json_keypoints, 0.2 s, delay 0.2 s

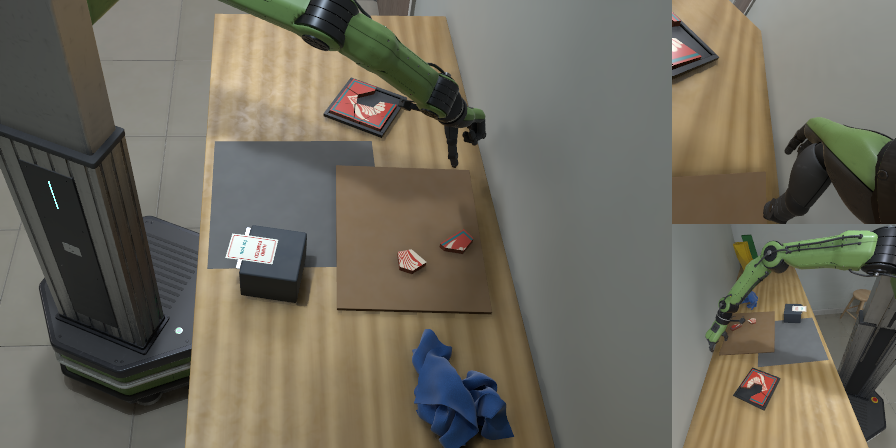R 252 -774 76, -11 -29 -95, 97 -24 -4, 49, tips 15 3 124, 15 90 125, 6 44 74, -10 40 66. Base. Camera -972 -904 1231, 61 20 -77, 38 -92 6
{"arm": {"points": [264.8, -739.2, 190.0, 218.3, -765.9, 77.3, 285.5, -782.4, 74.7], "thumb": [14.5, 2.8, 124.0], "index": [14.7, 90.5, 125.2], "middle": [6.4, 43.5, 73.7], "ring": [-10.0, 40.2, 65.7]}, "base": [0.0, 0.0, 0.000]}

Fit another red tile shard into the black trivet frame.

{"arm": {"points": [175.5, -784.5, 195.7, 124.4, -796.1, 82.2, 188.2, -823.4, 77.6], "thumb": [14.6, 2.4, 124.0], "index": [14.7, 90.7, 125.2], "middle": [6.4, 43.5, 73.8], "ring": [-10.0, 40.7, 65.3]}}
